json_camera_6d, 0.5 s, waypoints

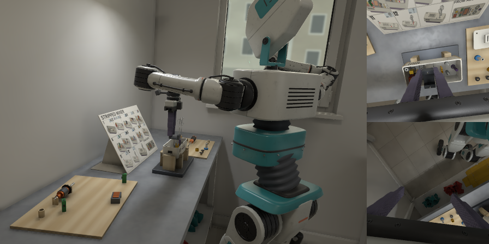R 446 -73 1412, -6 98 19, -82 6 -57, 128. L -61 54 1284, -7 98 19, 24 -17 96, 31. Base. Camera 486, 6 -98 -20
{"right": {"position": [0.446, -0.073, 1.412], "rotation": [0.574, 0.194, -0.795, -0.816, 0.064, -0.574], "gripper": 0.128}, "left": {"position": [-0.061, 0.054, 1.284], "rotation": [-0.969, -0.108, 0.224, 0.240, -0.167, 0.956], "gripper": 0.031}, "base": [0.000, 0.000, 0.000]}

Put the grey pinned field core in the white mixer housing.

{"right": {"position": [0.446, -0.073, 1.411], "rotation": [0.574, 0.194, -0.795, -0.816, 0.063, -0.574], "gripper": 0.128}, "left": {"position": [-0.058, 0.054, 1.285], "rotation": [-0.968, -0.106, 0.225, 0.241, -0.171, 0.955], "gripper": 0.000}, "base": [0.000, 0.000, 0.000]}
